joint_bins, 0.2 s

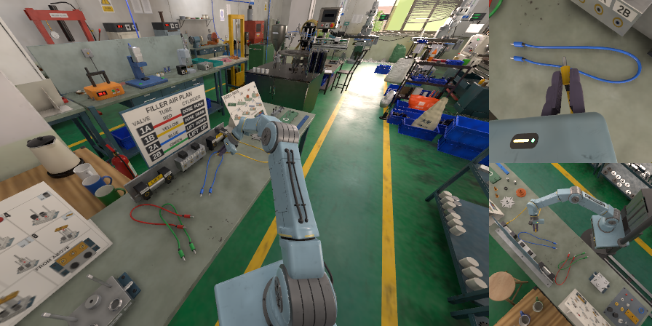R joints 16 56 20 64 11 80 51, 717 70 112, 2 73 -68, 100 -4 0, 12. Torso joints 497. Camera 20 159 643, 71 -23 -66, -31 -95 0

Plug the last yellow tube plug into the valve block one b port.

120 110 125 162 160 69 169 0 129
